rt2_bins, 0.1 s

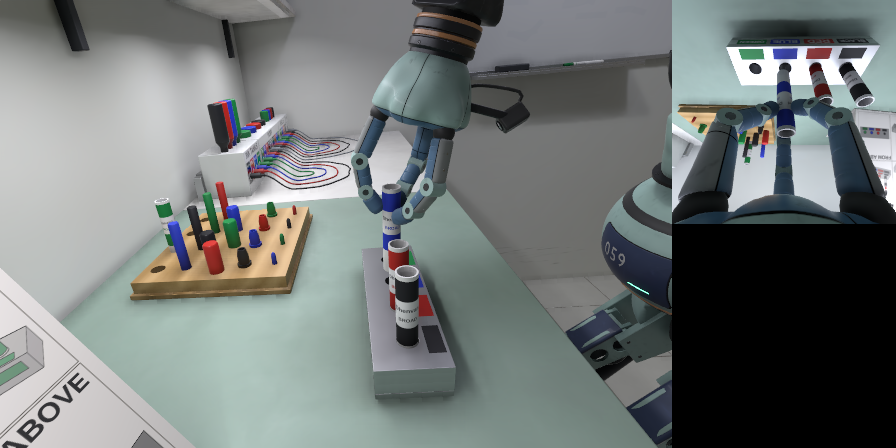R 438 154 133, 31 0 -95, 48 86 16, 15, tips 0 -15 146, 16 8 147, -12 7 146. Base. Camera 475 514 277, 6 -91 -41, -100 -3 -9

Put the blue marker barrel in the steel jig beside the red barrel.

0 128 128 127 128 128 128 255 128 128 128 128 128 128 128 128 128 128 128 128
